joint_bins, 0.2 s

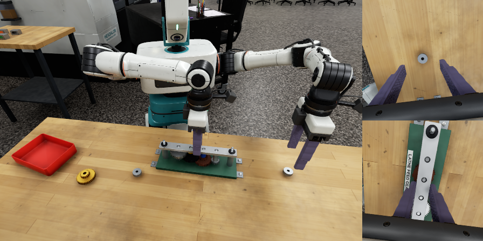R joints 120 5 -103 78 -59 87 -4, 447 22 78, 0 0 -100, 96 -29 1, 29. L joints 118 42 -106 73 108 -99 -78, 534 309 93, 0 0 -100, 96 -29 0, 76. Torso joints 215. Base. Camera 923 -80 568, -79 8 -61, 12 99 -2

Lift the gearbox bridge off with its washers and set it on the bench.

129 128 128 128 128 129 128 39 128 128 128 128 128 128 128 151 128 128 128 128
